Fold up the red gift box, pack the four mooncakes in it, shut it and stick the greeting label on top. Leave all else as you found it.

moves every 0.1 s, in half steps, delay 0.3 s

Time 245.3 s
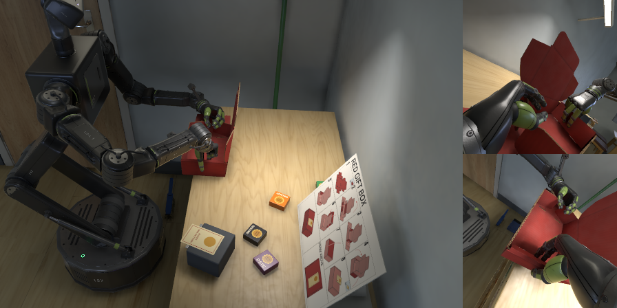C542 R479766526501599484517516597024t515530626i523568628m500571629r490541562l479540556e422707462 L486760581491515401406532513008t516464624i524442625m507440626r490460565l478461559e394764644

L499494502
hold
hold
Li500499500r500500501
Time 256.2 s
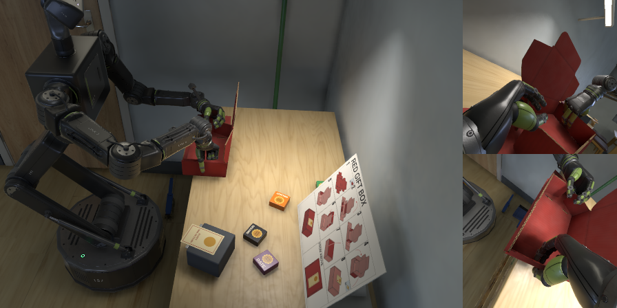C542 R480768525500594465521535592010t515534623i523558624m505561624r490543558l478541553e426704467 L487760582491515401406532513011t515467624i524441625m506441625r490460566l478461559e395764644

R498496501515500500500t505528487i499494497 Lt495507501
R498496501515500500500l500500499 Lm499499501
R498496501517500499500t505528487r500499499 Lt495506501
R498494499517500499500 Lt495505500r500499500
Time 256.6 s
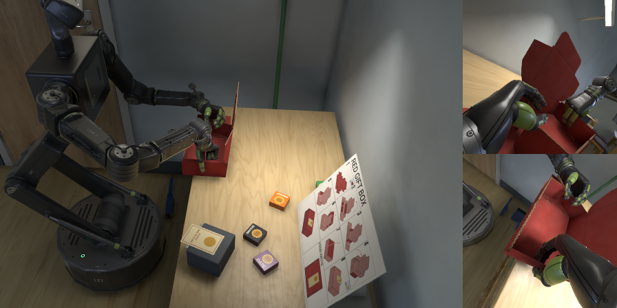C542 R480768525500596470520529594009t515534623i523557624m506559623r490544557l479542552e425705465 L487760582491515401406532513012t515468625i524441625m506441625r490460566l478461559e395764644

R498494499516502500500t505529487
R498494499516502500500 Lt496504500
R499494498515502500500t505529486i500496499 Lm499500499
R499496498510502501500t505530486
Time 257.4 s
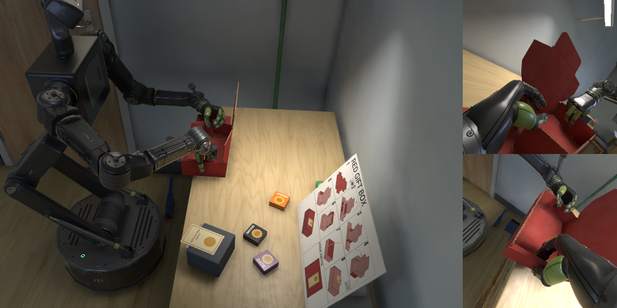C542 R479767525502599487519513597008t516534623i523556623m506558623r490544556l478541551e420708460 L486760582491515401406532513010t515466625i524441625m506440625r490459566l478461559e395764644

R500498500506502502500 Lt495505501
R501498498m500497499 Lm500501500
R499496498506504502500
R497496495508504502500
R497496495510502503500
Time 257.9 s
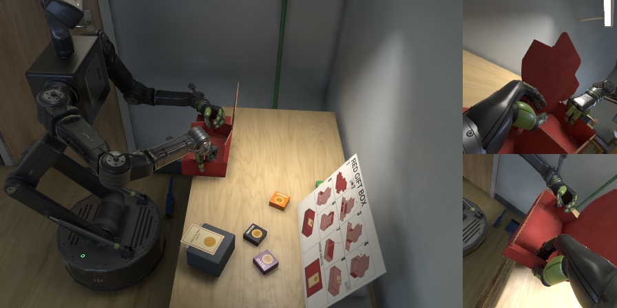C542 R479767525502599487518512598008t516534623i523556623m506558622r490544556l478541551e420708460 L486760582491515401406532513010t515466624i524441625m506441625r490460566l478461559e395764644

R497498495508502502500m499496498 Lt496504500
R495498495508504502500 Lm499501500
Lr500499500
R498498493505502504500m500497499
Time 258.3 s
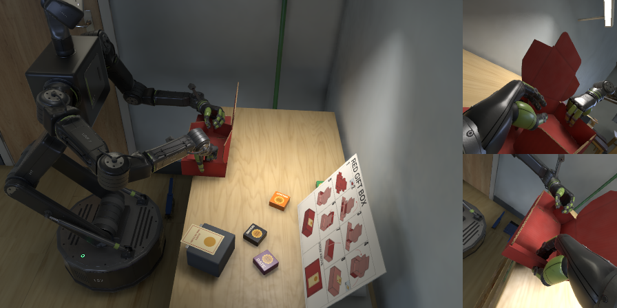C542 R479767524502600490518509598008t516535623i523557623m506559623r490544556l478541551e419709459 L486760581491515401406532513010t515466625i524441625m507441625r490460566l478461559e395764644

R497500495505502504500t504532485i499492498m500493498 Lt496504500
hold
Rm500492498 Lm499502499
hold
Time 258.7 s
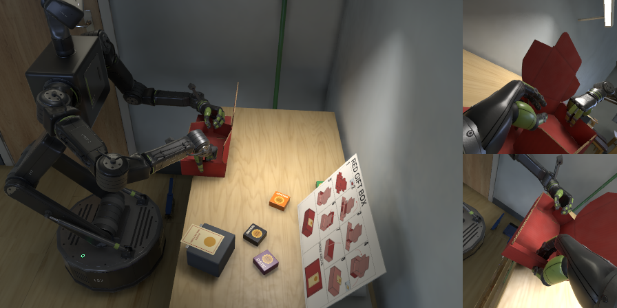C542 R479766524502600492518507598007t516536623i524557624m505559623r490544556l478541551e418709458 L486760581491515401406532513010t515466625i524441625m507440626r490459566l478461559e395764644

Rt504532484 Lr499500500
hold
hold
R498504499496504505500 Lm499502500r500501500
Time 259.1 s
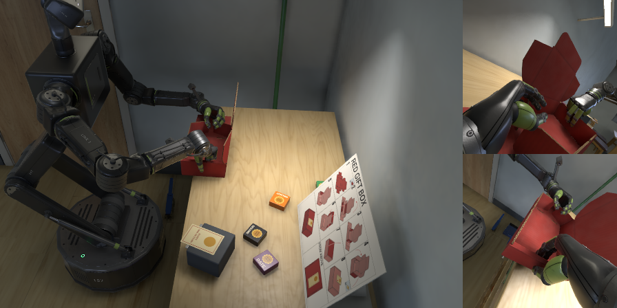C542 R479766524502600493518507598006t516536624i524556624m505558624r490544556l478541551e418709458 L486760581491515401406532513009t515465624i524441625m506441625r490459566l478461559e395764644

R499506502490504507500
R499510502487502509500t505532484
R499514504485502508500m500494497 Lm499502499
R499518504484502506500 Lr501500501
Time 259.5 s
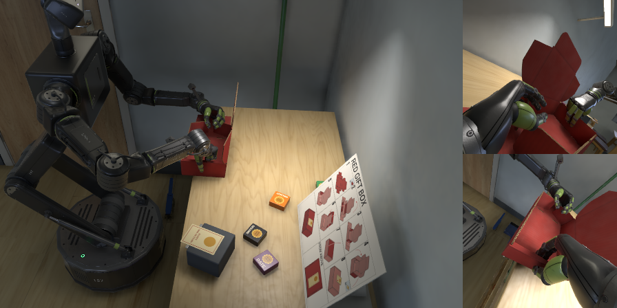C542 R479766524501599489519510598005t516536623i524556624m505557624r490544556l478541551e419709459 L486760581491515401406532513009t515465624i524441625m506441626r489460566l478461559e395764644

R498522506483502508500
R496526505483502508500 Lt497505501m499502499
R496528505484500506500t503529487i497490496m500490496
R497528503486500506500m500490495 Lt498505501
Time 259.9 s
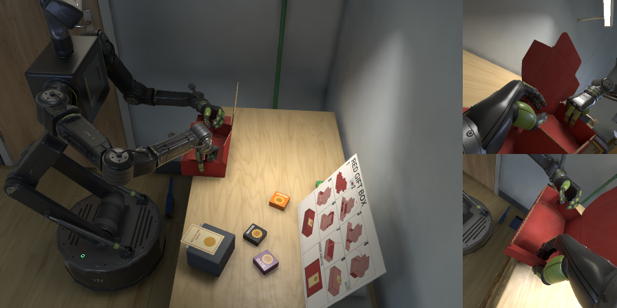C542 R479767524497597477519524595004t516537623i524555624m505557623r490543555l478541551e424706463 L486760581491515401406532513009t514465624i524441625m506441625r490460566l478461559e395764644

R497528503490500506500
R496522499498500501500
R497516497504500499500
R497510497513500499500 Lt499505501
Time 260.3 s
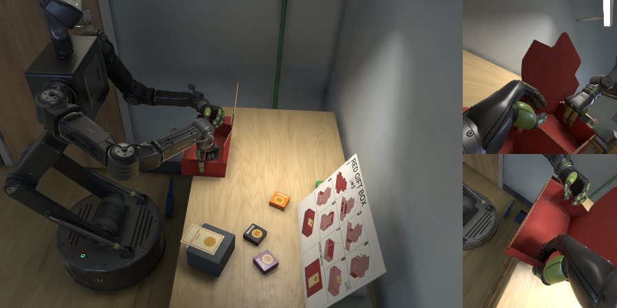C542 R479768524495595469519532593004t515535624i522553623m506556622r490543556l478541551e426705467 L486760581491515401406532513009t514465624i524441625m506441625r490460566l478461559e395764644

R497502497516498500500e483504481 Lr499499500
R497498497515498500500
R499496498511500499500
R498498499509502498500 Lm500502500
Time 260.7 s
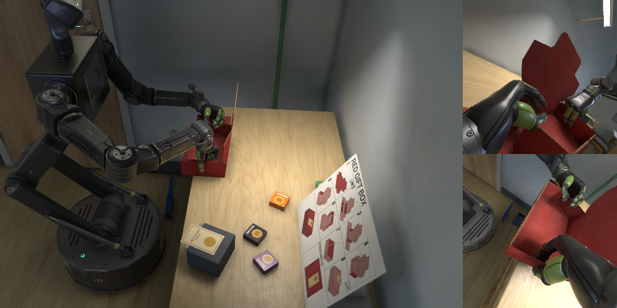C542 R479768524496597476519525595004t515535624i522553623m506555622r490544555l478541551e424706464 L486760581491515401406532513010t514466625i524441625m506441625r490460566l478461559e395764644

R498498499t504530486i499491496m500493497 Lt498503500r500500501
hold
hold
Rt502519493i499494498m499496498 L494506500t497503500
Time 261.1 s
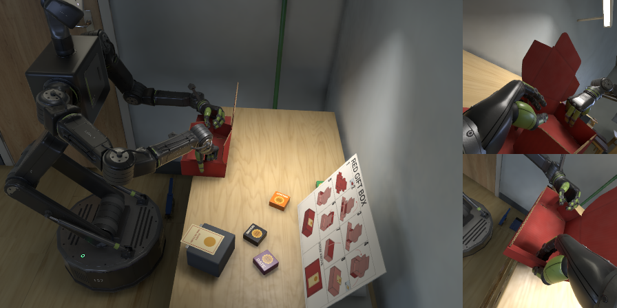C542 R479767524497598482518519597004t515535624i522553623m506555623r490544556l478541551e422706462 L486760581491515401406532513010t516466625i524441625m507441626r490460566l478461559e395764644

Rt500503499i500499499m500499499r500500501 L494496498
Rt500498500i500502500m500502500r500500501 L496486499m499503499r501500501
R498498499t500497500i500504500m500504500r500500501 L496476501499500502500t499501500m499502499
R498492499t500492500i500508501m500508501r500499502l500499501 L493468504504500501500t501498500m500500499
R498482499502500501500t500480499i500519501m500523501r500498503 L490466507512502501500t502497499m500498500r500500499
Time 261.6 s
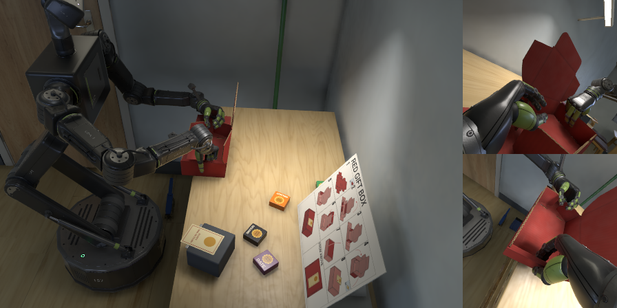C542 R479767524497598482518519597005t515534624i523554624m506555623r490544556l478541551e422706462 L486759581491515402406532513011t514467625i524441625m506441626r490460566l478460559e394764644

R498464501504498499500t501474498i501529500m500526501r500497506l501498505 L483464518529506506500t502497500e513462579
R498446501507498498500t501481499i500528499m499526500r500499504l501499504 L474462526543508508500e524438606
R496438501507498498500t500494500i500522498m500509501r500501504 L468462533552510506500e529424606
R495440503506498500500t500502501i500502501m500500501r500500502l500500502 L464468538555512505500
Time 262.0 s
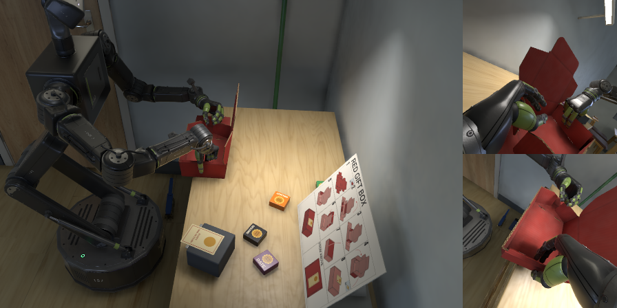C542 R479765524497599483519517597026t515524625i523564625m506567624r490543558l478541552e422706461 L485754582490519402406530515010t514467624i524441625m506443624r491460567l479460559e394762649

R497454512506498500500i501493502m500495501r500500502 L459482551552514494500
R498472520506500500500m500496500l500500502 L453498566547518482500
R498484529506500500500t500501500i500495500r500499501 L447512577541522472500
R497492532504500499500r500499501l501500502 L445520584536526467500
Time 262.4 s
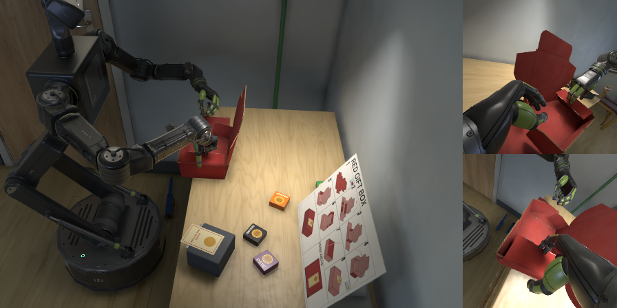C542 R478752525498599489517511598065t515508624i523591624m506586625r490542563l478539556e421702459 L477747591481557420407515532009t515465625i524441625m506441625r491460566l479460559e399744675

R495498532504502499500r500499501 L443524586534526466500
R495498532504502499500r500499501 L443524584534526466500
R496498530504500499500t500501500l500500501 L444524580534524466500
R498500529504500499500r500500501 L447524579534524468500
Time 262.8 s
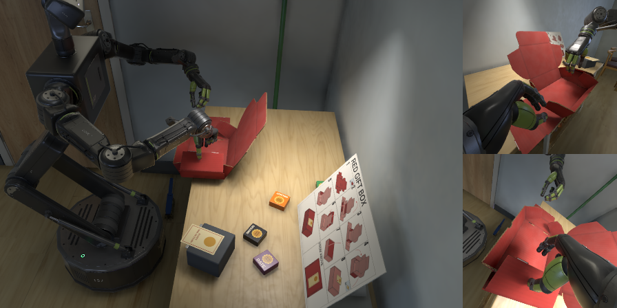C542 R478749530499600492517508598059t515510624i524584625m506584625r490541565l478539558e422702461 L468751606484579441416520550009t515465625i524441625m506441625r491460566l479460559e392736685

R499506527504502499500t500502500e507500510 L448522573531524469500e430452526
R497514524504502499500 L451520569531522471500e426496504
R497540518 L463516552522514479500
R495574509502500499500 L477510531513508489500
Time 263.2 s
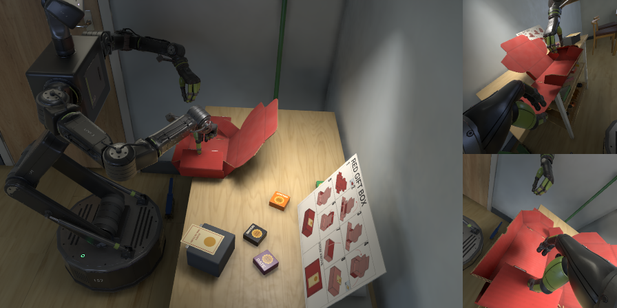C542 R478750538499600496518504598059t515509624i524583625m506584625r490540566l479539559e425703464 L455758628501595469436524573009t515465625i524441625m506441625r491460566l479460559e373720696

R496594499 L492502512
R497606487t500490501 L500500500
R505502495500500500500t499489503i500498500m500498500
R507502498
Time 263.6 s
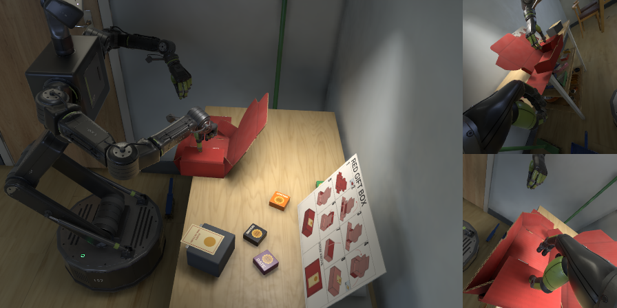C542 R478756544501600498519502598047t516521622i524583625m506584625r490540566l478539560e426707466 L448761638512598482447521582009t515465625i524441625m506441625r491460566l479461559e364723695

Rt498486504 L509502498500500500500
Rt497485502
Rt495488501
R498510491t494488501 L497496497
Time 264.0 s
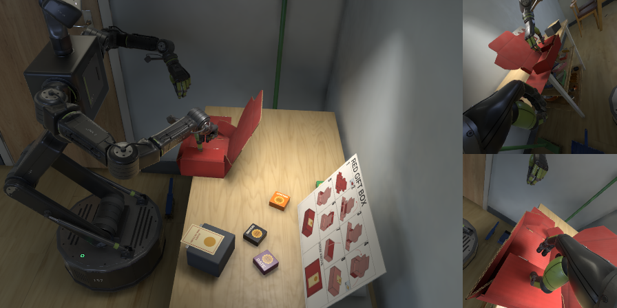C542 R479756544501600495519504598047t517520623i524582625m506582625r490540566l479539560e427706467 L448761638511598483446521582009t515465625i524441625m506441625r491460566l479460559e364723696

hold
R500510492t495490500
Rt495492499
R498510491t495494499
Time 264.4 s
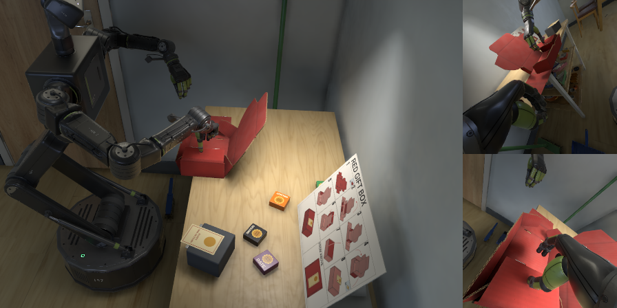C542 R479755545502600497520502598054t517512625i524582625m506582625r490540566l479539560e426706467 L448761638512598482447521582009t515465625i524441625m506441625r491460566l479460559e363723695

R498508491
R500506494t495496499
Rt496498499
R499504496t496500499
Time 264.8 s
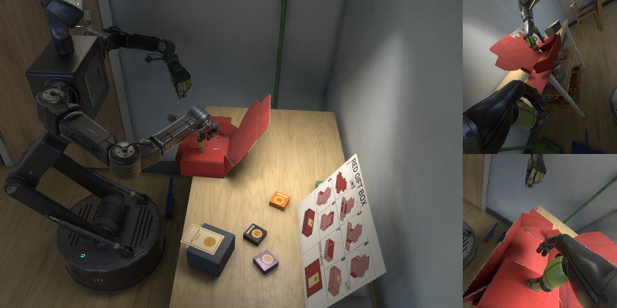C542 R479754545502600497520502598059t515508625i524582625m506582625r490540566l479539560e426706467 L449761638511598482447521582009t515465625i524441625m506441625r491460566l479460559e363723695

Rt496502499
R499502496t496503499
Rt497504499
Rt498497500i500507500m500507500
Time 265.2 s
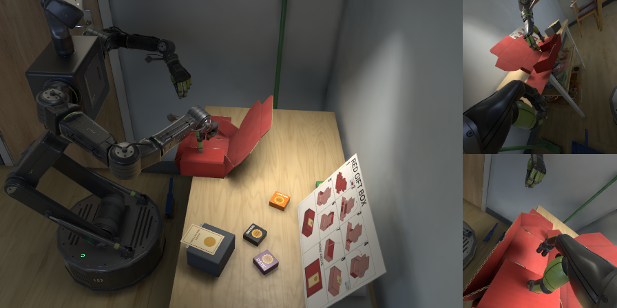C542 R479754544501600497520502598060t515506625i524582625m506582625r490540566l479539560e426706467 L449761638511598482447521582009t515465625i524441625m506441625r491460566l479460559e363723695

R499492498t499483499i500519500m500519500
R499478498t500475497i500523499m500523500
R499468498t501478495
R499462498t502489496
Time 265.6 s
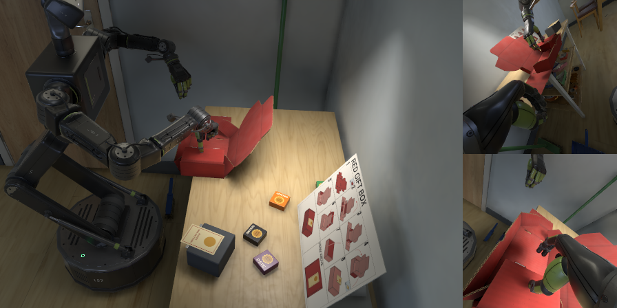C542 R479754544502600497520502598061t512507624i524583625m506583625r490540566l479539560e426706467 L449761638511598482447521582009t515465625i524441625m506441625r491460566l479460559e363723695

R497456497t503502501
R496452499t502506503e502476499
R493450502501500502500t501507503e502472499
R492448506t500503501
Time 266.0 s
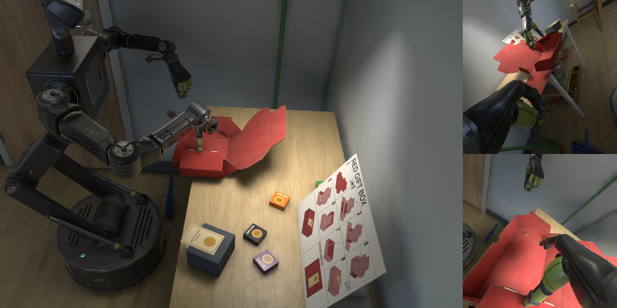C542 R479748544502600498519502598096t513481620i524606624m506606625r490540566l479539560e426703466 L449761638511598482447521582009t515465625i524441625m506441625r491460566l479460559e363723695

R492458506
R493468504501500502500
R495482503
hold
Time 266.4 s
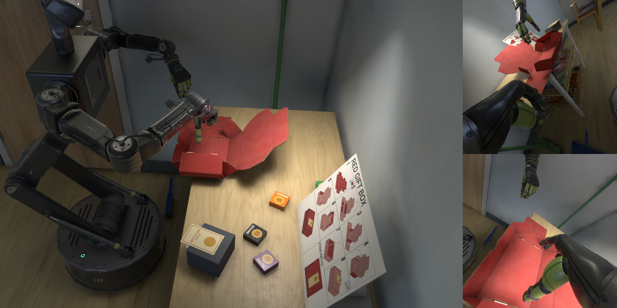C542 R478738545501600499520501598096t515488623i524606624m506606625r490540566l479539560e427698466 L449761638511598482447521582009t515465625i524441625m506441625r491460566l479460559e363723695

hold
R497498497
hold
hold
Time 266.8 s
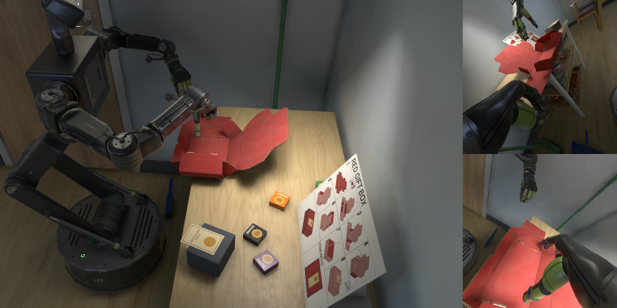C542 R478734546499600499520501598096t515487623i524606624m506606625r490540566l479539560e428696467 L449761638511598482447521582009t515465625i524441625m506441625r491460566l479460559e363723695

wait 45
R498508501 L513492483495496509500t500504500i500497501m501496501
R499522504 L526488466493494517500t500516500i500485501m501484501
R499530504 L534486460492492521500t500527499i500474500m500475500
R499532504 L539486457489488524500t500535500i499470501m500472501e566526485
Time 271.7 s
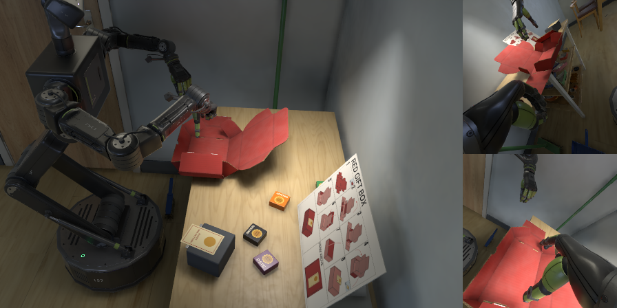C542 R477734546500600499520501598096t515487623i524606624m506606625r490540566l479539560e428697467 L449761637510598482446521582009t515465625i524441625m506441625r491460566l479461559e366722696

R499532504 L541484451487488525500t500533498i499471499m500469500e567556469
R496534505 L542482447487488525500m500476499e573554462
R498536506 L544482448489488526500i500490498
R498538506 L544482446488488528500i500494498
